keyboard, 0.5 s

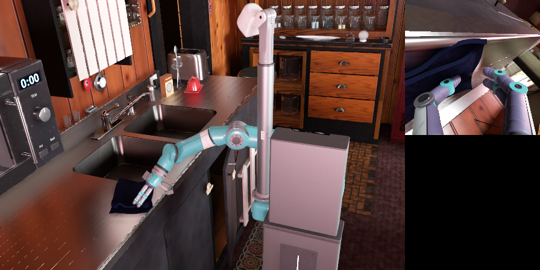R -308 900 1256, -62 60 -51, 16 -54 -83, 32, tips 0 -24 121, 10 21 123, -10 22 123. Camera 1839, -3 45 89, 100 7 0

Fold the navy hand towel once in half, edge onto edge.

> r4 s5 z32 thumb 0 -13 -1 index 0 9 0 middle 0 8 0
